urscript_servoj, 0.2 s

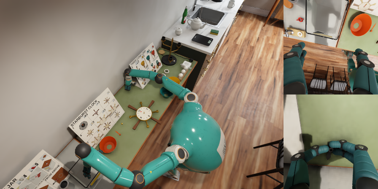R joints 113 52 -79 38 96 -87 -79, 700 -321 1, 1 1 -100, 0 100 1, 4, tips 0 -13 129, 12 5 128, -12 11 131. L joints 157 89 -103 63 -73 114 -84, 519 480 291, 0 0 -100, 0 -100 0, 126, tips 0 75 145, 12 -74 147, -12 -74 147. Torso joints 325. Base. Camera 163 603 1298, 24 -56 -80, -92 -39 0
servoj([1.9779, 0.9036, -1.3747, 0.6613, 1.6686, -1.5128, -1.3745]) # right
rq_move(247) # right
set_thumb([0.000, -0.013, 0.129]) # right
set_index([0.012, 0.005, 0.128]) # right
set_middle([-0.012, 0.011, 0.131]) # right
servoj([2.7348, 1.5465, -1.8034, 1.1033, -1.2818, 1.9826, -1.4661]) # left
rq_move(0) # left
set_thumb([0.000, 0.075, 0.145]) # left
set_index([0.012, -0.074, 0.147]) # left
set_middle([-0.012, -0.074, 0.147]) # left
set_torso([0.325])
set_base([0.000, 0.000, 0.0000])

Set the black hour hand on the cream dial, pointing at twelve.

servoj([2.0201, 0.9445, -1.4400, 0.7383, 1.7233, -1.5121, -1.3323]) # right
rq_move(255) # right
set_thumb([0.000, -0.007, 0.126]) # right
set_index([0.012, 0.004, 0.127]) # right
set_middle([-0.012, 0.003, 0.127]) # right
servoj([2.7346, 1.5477, -1.8034, 1.1056, -1.2816, 1.9821, -1.4650]) # left
